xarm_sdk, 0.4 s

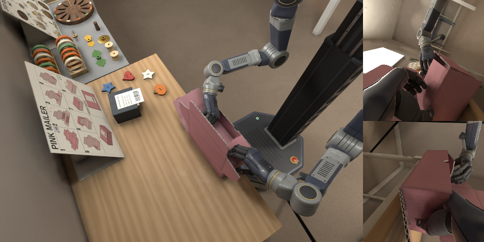R 490 -92 33, 81 12 -57, -9 99 8, 0, tips 16 41 125, 22 53 125, 4 52 125, -12 52 121, -27 59 108. L 470 115 91, 43 -48 -76, 21 88 -43, 43, tips 15 -19 124, 22 -77 126, 4 -75 125, -12 -76 121, -27 -78 109. Base. Camera 728 247 832, -21 -44 -87, -87 50 -5
right.set_servo_cartesian([490.2, -92.0, 33.4, 172.4, 55.0, 178.9])
right.set_gripper_position(0)
right.move_thumb(16.0, 40.6, 124.8)
right.move_index(22.5, 53.2, 125.0)
right.move_middle(4.2, 52.1, 125.2)
right.move_ring(-12.1, 52.2, 121.3)
right.move_little(-27.3, 59.2, 108.5)
left.set_servo_cartesian([470.2, 114.9, 90.8, -150.4, 28.8, -178.2])
left.set_gripper_position(376)
left.move_thumb(15.2, -18.5, 124.1)
left.move_index(21.5, -76.8, 125.8)
left.move_middle(4.0, -75.3, 125.4)
left.move_ring(-12.1, -76.4, 121.4)
left.move_little(-27.4, -78.1, 109.2)
base.move(0.0, 0.0, 0.0)

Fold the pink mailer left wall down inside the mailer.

right.set_servo_cartesian([491.1, -91.3, 28.2, 171.5, 55.9, 178.9])
right.set_gripper_position(3)
right.move_thumb(20.7, 71.7, 109.8)
right.move_index(19.3, 35.2, 116.0)
right.move_middle(4.9, 41.0, 118.4)
right.move_ring(-12.0, 48.8, 119.9)
right.move_little(-27.3, 59.4, 108.5)
left.set_servo_cartesian([468.8, 109.6, 65.1, -164.4, 31.2, -179.0])
left.move_thumb(15.3, -18.4, 124.1)
left.move_index(21.2, -75.1, 125.6)
left.move_ring(-12.1, -76.5, 121.4)
left.move_little(-27.4, -78.0, 109.3)
base.move(0.0, -0.1, 0.0)
